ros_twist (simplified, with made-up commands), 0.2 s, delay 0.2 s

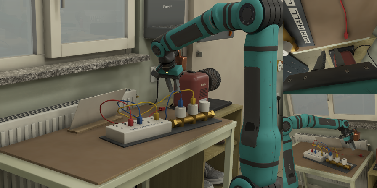R 545 -350 124, -5 -41 -91, 100 -10 -1, 27. Base. Camera -311 1401 512, 49 -84 -21, -86 -51 1

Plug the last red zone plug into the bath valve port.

twist: {linear: {x: 0.114, y: -0.042, z: -0.092}, angular: {x: -0.50, y: 0.02, z: 0.03}}
gripper: {position: 0.027}
cmd_vel: {linear: {x: 0.000, y: 0.000}, angular: {z: 0.00}}
